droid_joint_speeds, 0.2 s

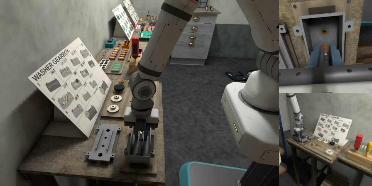R joints -20 40 118 -1 22 -74, 491 157 26, 0 -1 -100, -100 -8 0, 22. Torso joints 541. Base. Camera 429 581 517, 13 -81 -57, -99 -17 1

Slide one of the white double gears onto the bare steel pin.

[0.01, -0.24, 0.04, 0.01, 0.20, -0.02, 0.80, 0.000, 0.000, 0.000, 0.00]
